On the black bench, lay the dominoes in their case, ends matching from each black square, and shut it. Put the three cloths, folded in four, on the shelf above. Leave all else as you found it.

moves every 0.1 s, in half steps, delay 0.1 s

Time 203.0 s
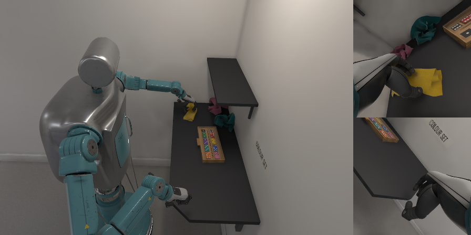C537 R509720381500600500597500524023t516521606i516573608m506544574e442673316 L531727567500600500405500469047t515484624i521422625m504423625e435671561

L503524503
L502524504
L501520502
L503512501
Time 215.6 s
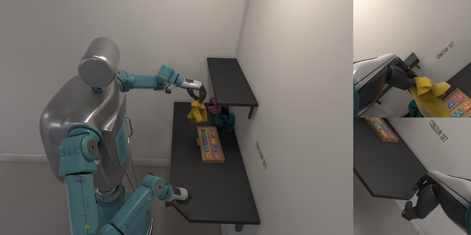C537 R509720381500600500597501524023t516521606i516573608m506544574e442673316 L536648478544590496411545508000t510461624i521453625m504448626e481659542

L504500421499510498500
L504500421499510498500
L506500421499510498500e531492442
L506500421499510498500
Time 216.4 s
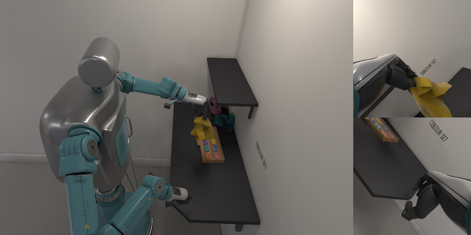C537 R509720381499600500597501524023t516521606i516573608m506544574e442673316 L538648445545589490414546519000t510461624i521453625m504448626e495658517

hold
hold
L500500500
hold
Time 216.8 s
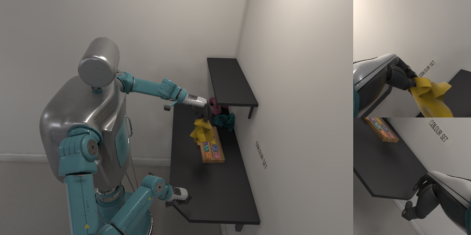C537 R509720381500600500597500524023t516521606i516573608m506544574e442673316 L538648442546588489414547520000t510461624i521453625m504448626e496658514

hold
hold
hold
hold
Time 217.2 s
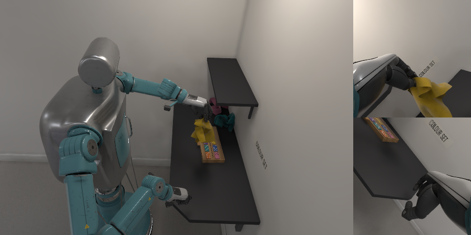C537 R509720381500600500597500524023t516521606i516573608m506544574e442673316 L538648442546588489414547520000t510461624i521453625m504448626e496658513

hold
hold
hold
hold
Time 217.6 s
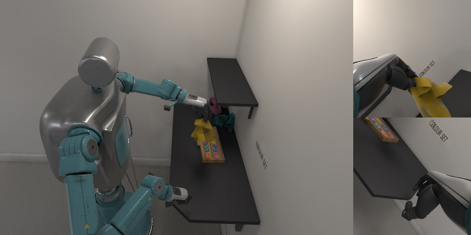C537 R509720381500600500597500524023t516521606i516573608m506544574e442673316 L538648442546588489414547520000t510461624i521453625m504448626e496658514

hold
hold
hold
hold
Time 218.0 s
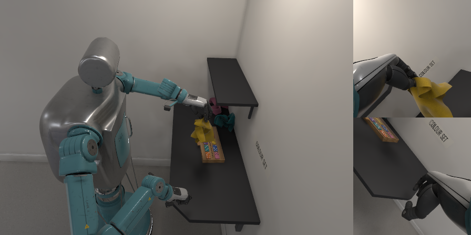C537 R509720381500600500597500524023t516521606i516573608m506544574e442673316 L538648442546588489414547520000t510461624i521453625m504448626e496658514

hold
hold
hold
hold
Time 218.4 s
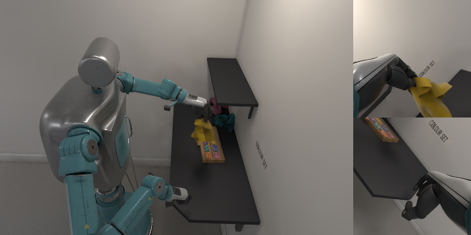C537 R509720381500600500597500524023t516521606i516573608m506544574e442673316 L538648442546588489414547520000t510461624i521453625m504448626e496658514

hold
hold
hold
hold
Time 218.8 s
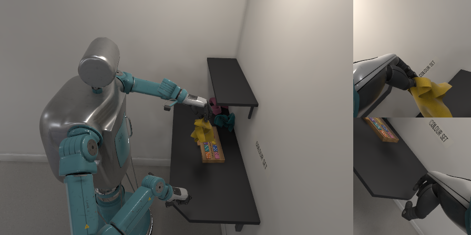C537 R509720381500600500597500524023t516521606i516573608m506544574e442673316 L538648442546588489414547520000t510461624i521453625m504448626e496658514

hold
hold
hold
hold
Rt500499501i500501502m500500501
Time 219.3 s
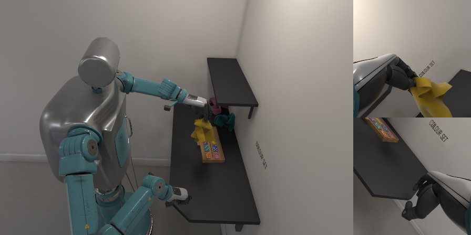C537 R509720381500600500597500524023t516521606i516573608m506544574e442673316 L538648442546588489414547520000t510461624i521453625m504448626e496658514

Rt501494509i500508511m499501513
Rt501483517i501521517m498513535
Rt501473516i502528513m498543547
Rt500475508i505522505m499554536
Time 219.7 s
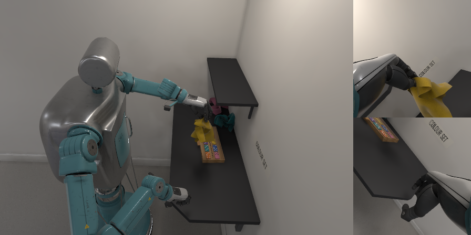C537 R509720381500600500597500524043t517510620i516589623m505548599e442673316 L538648442546588489414547520000t510461624i521453625m504448626e496658514

Rt498483500m500548516
Ri503503499m500527502
Rm500513500
hold
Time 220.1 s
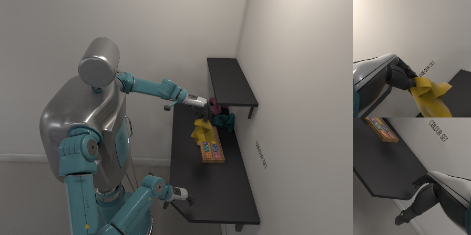C537 R509720381500600500597500524096t516489623i521604625m504603625e442673316 L538648442546588489414547520000t510461624i521453625m504448626e496658514

Rm500502500
R501498502501500497500t500509501i500498500m500495500
R501492506505498491500t500514502i500493500m500489500
R503482512509496485500t500516501i500492500m500488500
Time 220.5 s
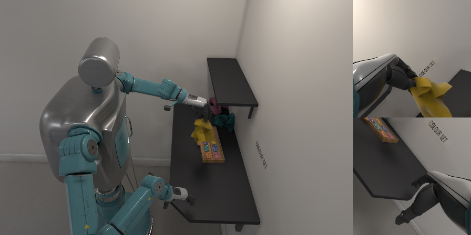C537 R509720381501600501597499524094t516493624i521599626m504604625e441673316 L538648442546588489414547520000t510461624i521453625m504448626e496658514

R504474518512496477500t500513500i500494499m500488500
R504468523516494471500t500511500i500493499m500488500
R504466524517494468500t499512500i500491500m500488500
R504466524517494468500t500506500i500490500m500488500
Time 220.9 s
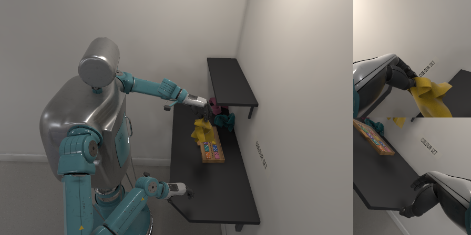C537 R510714386519598511594479526065t516509625i521589626m504588625e437672314 L538648442546588489414547520000t510461624i521453625m504448626e496658514

R507466525519494469500t500504500i500489500m500489500
R507466525519492469500t500502500i500491500m500495500
R505466526517492468500t500503500i500495500m500497500
R504468524517494468500t500503500i500497500m500499500
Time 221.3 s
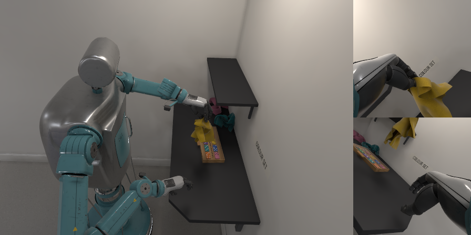C537 R513706392539589525585455527047t515515625i521577626m504577625e430674314 L538648442546588489414547520000t510461624i521453625m504448626e496658514

R506468524518494468500t500501500i500498500
R507468525518494468500t500507499i500494499m500496499
R507468525517494468500t500501500i501500500m500499500
R507468525517494468500t500501500
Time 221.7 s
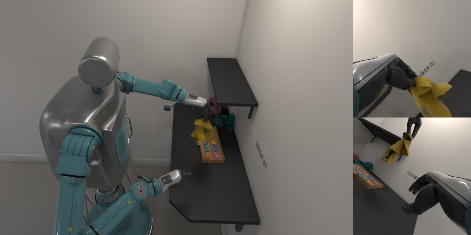C537 R514698398557573537571433523039t515519624i521573625m504574625e422680319 L538648442546588489414547520000t510461624i521453625m504448626e496658514

R507468525517494468500i500503500
R507470525518494468500t500499500m500501500
R509470525519494469500
R509470525517494470500
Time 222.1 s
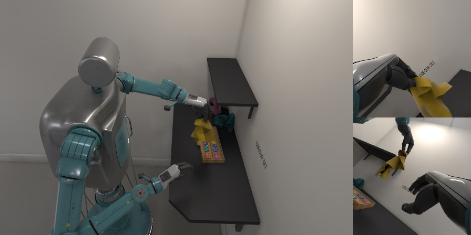C537 R516691404570552549552416516042t515519624i521575625m504575625e414691331 L538648442546588489414547520000t510461624i521453625m504448626e496658514

R510470526517492468500
R508468527517492468500
R510468526517494468500e500536598
R510470526518494468500
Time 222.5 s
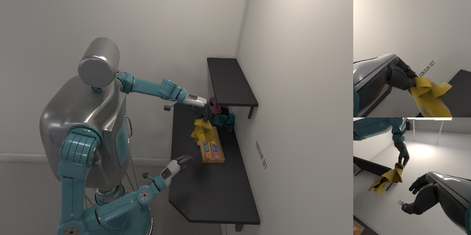C537 R518683409577529557531405507042t515518624i521575625m504575625e410701350 L538648442546588489414547520000t510461624i521453625m504448626e496658514

R510470526518494468500
R510468526517492468500
R510468528517492468500e538510551
R510470526517494470500e541506537
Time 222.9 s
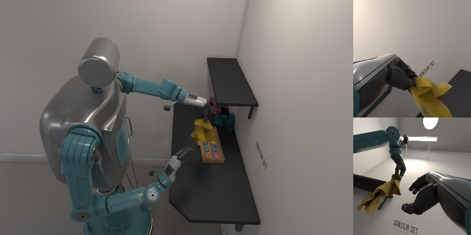C537 R521675415577502563507400495042t515518624i521575625m504575625e414706369 L538648442546588489414547520000t510461624i521453625m504448626e496658513

R507476521514496478500e535504524
R506484513509496485500e526502515
Re514500507
R501498502501500497500
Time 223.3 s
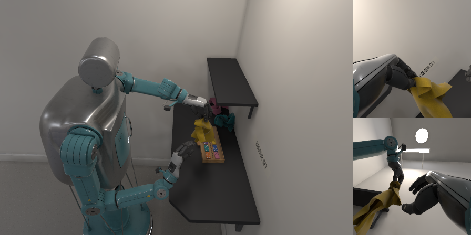C537 R522670419574485565492401486042t515518624i521575625m504575625e421707375 L538648442546588489414547520000t510461624i521453625m504448626e496658514

hold
hold
Re502500486
Re510500458
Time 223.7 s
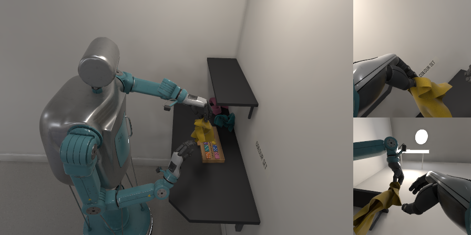C537 R522670419575485565492401486042t515518624i521575625m504575625e422707376 L538648442546588489414547520000t510461624i521453625m504448626e496658514

Re517496440
Re521492434
Re524488437
Re526486440
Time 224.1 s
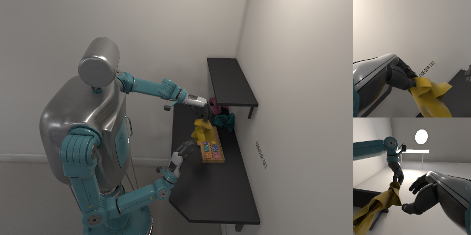C537 R522670419575485565492401486042t515518624i521575625m504575625e425706365 L538648442546588489414547520000t510461624i521453625m504448626e496658514

Re528484441
Re532482444
Re535478445
Re538474448
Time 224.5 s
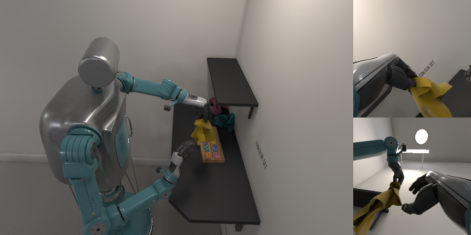C537 R522670419575485565492401486042t515518624i521575625m504575625e431703352 L538648442546588489414547520000t510461624i521453625m504448626e496658514

Re541472449
Re542468453
R503500501503500501500e539472465
R503500503508498503500
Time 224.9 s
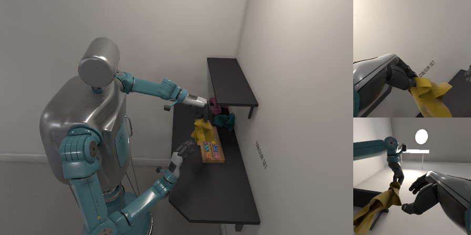C537 R522670419575485565492401486042t515518624i521575625m504575625e439697342 L538648442546588489414547520000t510461624i521453625m504448626e496658514

R505500506515498504500
R509500509523498507500
R511500510528498509500
R512500512530498508500
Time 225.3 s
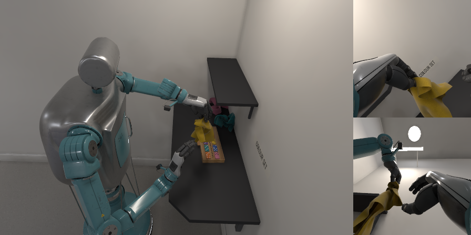C537 R524670421574479564496404473042t515518624i521575625m504575625e442697344 L538648442546588489414547520000t510461624i521453625m504448626e496658514

R510500513530498508500
R510500513531498510500
R513498514526498510500
R519494518519498507500
